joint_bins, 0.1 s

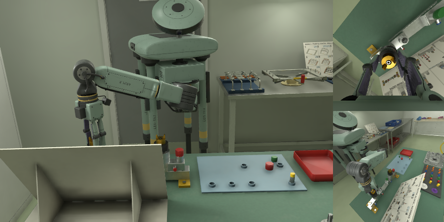R joints 15 108 74 72 77 111 145, 570 -453 1006, 0 0 -100, 84 55 0, 47. Torso joints 578. Base. Camera 1548 -451 1425, -92 24 -32, 27 96 -5

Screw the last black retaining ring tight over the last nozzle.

128 128 128 128 128 128 133 122 128 128 128 128
